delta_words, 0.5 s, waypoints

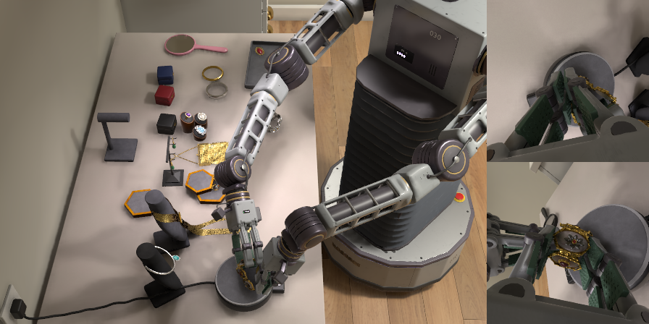R -18 1340 809, 18 46 -87, -37 85 38, 47. L 15 1352 754, -41 91 -8, -91 -42 -5, 4. Camera 1432, -2 76 65, 100 2 0

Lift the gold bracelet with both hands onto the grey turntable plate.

R right 3 down 7 tipaway 1 close 8 L right 1 down 8 tipaway 0 close 4
